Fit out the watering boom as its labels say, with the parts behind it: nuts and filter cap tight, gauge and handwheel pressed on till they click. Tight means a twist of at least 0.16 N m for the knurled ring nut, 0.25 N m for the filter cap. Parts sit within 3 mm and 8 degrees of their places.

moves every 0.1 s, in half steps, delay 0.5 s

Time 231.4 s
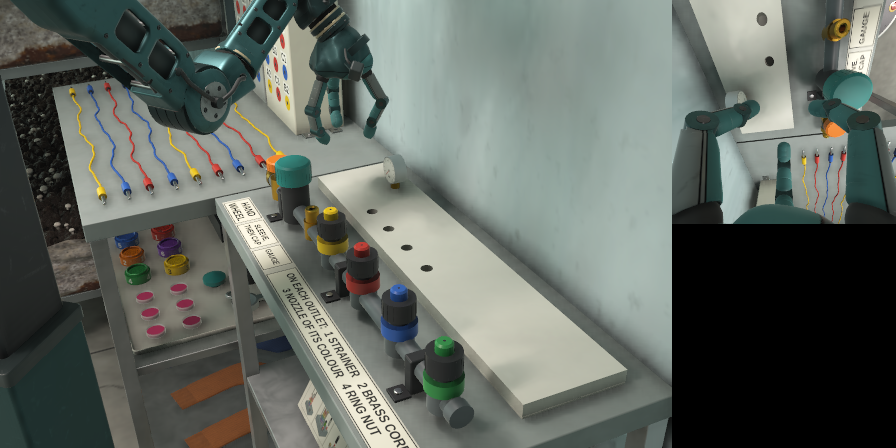C528 R497617541499600499403499524066t500459653i536521652m464521652e446581496

R512514508
R506508504
R502504502
hold
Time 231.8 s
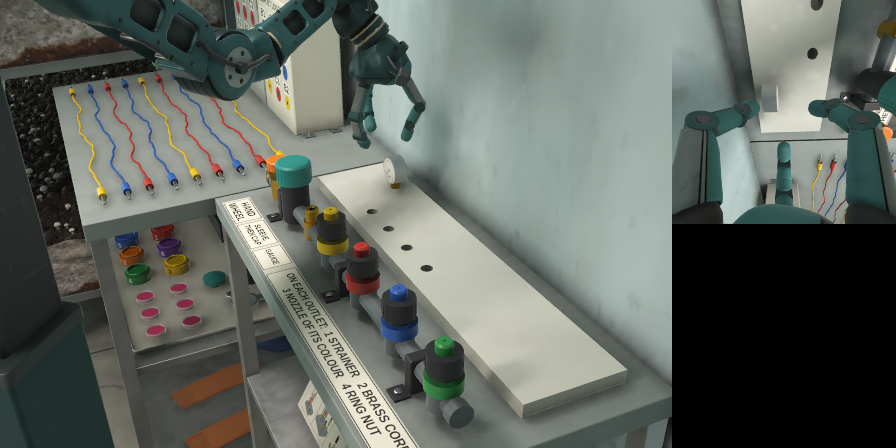C528 R509622548499600499401499517066t500459653i536521652m464521652e452574500

R498500500500498500500
hold
hold
R500510500t500503500i498499501m502499501
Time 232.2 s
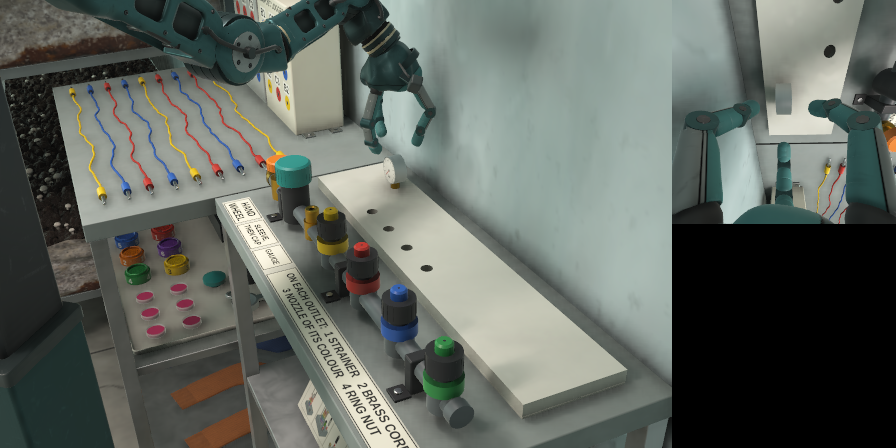C528 R513625550500600500401500516066t500459653i536521652m464521652e454570501

R500520500t500509500i493496501m507496501
R500524498t500513500i490494500m510494500
R500522498t500502499i498499499m502499499
R500522500t500510497i488493496m512493496
